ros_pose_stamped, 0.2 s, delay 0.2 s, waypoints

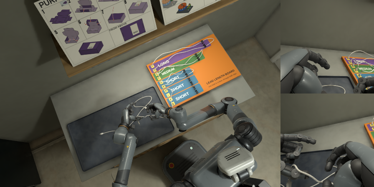R 506 63 156, 16 76 -63, 90 -38 -23, 7, tips 17 30 107, 25 62 109, 6 44 75, -13 40 67. L 570 105 168, -11 -76 -64, -99 14 0, 53, tips 17 1 123, 28 -94 125, 6 -44 75, -13 -40 67. Base. Camera 286 218 1508, 25 -14 -96, -63 -77 -5
right_pose: {position: {x: 0.5058, y: 0.0634, z: 0.1563}, orientation: {x: -0.777, y: -0.459, z: -0.290, w: 0.318}}
right_gripper: {position: 0.0066}
right_thumb: {thumb_x: 0.0172, thumb_y: 0.0300, thumb_z: 0.1073}
right_index: {index_x: 0.0254, index_y: 0.0623, index_z: 0.1085}
right_middle: {middle_x: 0.0056, middle_y: 0.0438, middle_z: 0.0750}
right_ring: {ring_x: -0.0131, ring_y: 0.0403, ring_z: 0.0671}
left_pose: {position: {x: 0.5700, y: 0.1054, z: 0.1681}, orientation: {x: 0.593, y: -0.684, z: 0.277, w: 0.322}}
left_gripper: {position: 0.0532}
left_thumb: {thumb_x: 0.0168, thumb_y: 0.0008, thumb_z: 0.1228}
left_index: {index_x: 0.0279, index_y: -0.0940, index_z: 0.1251}
left_middle: {middle_x: 0.0056, middle_y: -0.0439, middle_z: 0.0746}
left_ring: {ring_x: -0.0131, ring_y: -0.0403, ring_z: 0.0665}
base: {forward: 0.0000, left: 0.0000, turn_left: 0.000}

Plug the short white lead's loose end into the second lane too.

right_pose: {position: {x: 0.5114, y: 0.0782, z: 0.1463}, orientation: {x: -0.778, y: -0.458, z: -0.290, w: 0.317}}
right_gripper: {position: 0.0064}
right_thumb: {thumb_x: 0.0168, thumb_y: 0.0300, thumb_z: 0.1070}
right_index: {index_x: 0.0253, index_y: 0.0625, index_z: 0.1086}
right_middle: {middle_x: 0.0056, middle_y: 0.0438, middle_z: 0.0754}
right_ring: {ring_x: -0.0131, ring_y: 0.0402, ring_z: 0.0674}
left_pose: {position: {x: 0.5695, y: 0.1057, z: 0.1686}, orientation: {x: 0.592, y: -0.687, z: 0.273, w: 0.321}}
left_thumb: {thumb_x: 0.0168, thumb_y: 0.0015, thumb_z: 0.1238}
left_index: {index_x: 0.0276, index_y: -0.0940, index_z: 0.1251}
left_middle: {middle_x: 0.0056, middle_y: -0.0439, middle_z: 0.0747}
left_ring: {ring_x: -0.0133, ring_y: -0.0402, ring_z: 0.0666}
base: {forward: 0.0001, left: 0.0000, turn_left: 0.001}
